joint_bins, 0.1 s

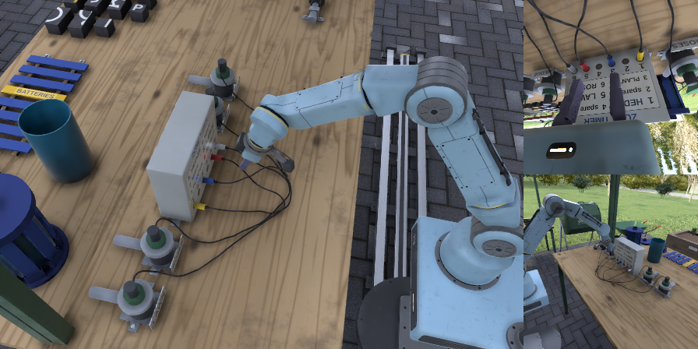R joints 8 33 4 92 -10 41 -17, 665 -49 169, 34 1 -94, -2 100 1, 40. Torso joints 524. Camera 502 574 1018, 11 -57 -81, -98 -22 2

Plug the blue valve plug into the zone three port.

done
